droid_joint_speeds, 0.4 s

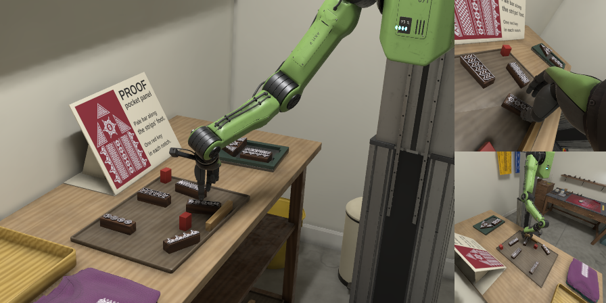R joints 15 25 59 -107 140, 351 -453 72, -2 -3 -100, -90 -44 3, 41, tips 15 19 124, 24 75 126, 6 74 125, -10 40 66. Torso joints 877. Base. Camera 1646 451 854, -78 -50 -39, -55 83 3

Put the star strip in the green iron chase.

[0.05, -0.03, -0.23, 0.18, -0.01, 0.58, 0.000, 0.000, 0.000, 0.000, 0.000, 0.000, 0.000, 0.000, 0.000, 0.000, 0.000, 0.000, 0.000, 0.000, 0.000, 0.000]
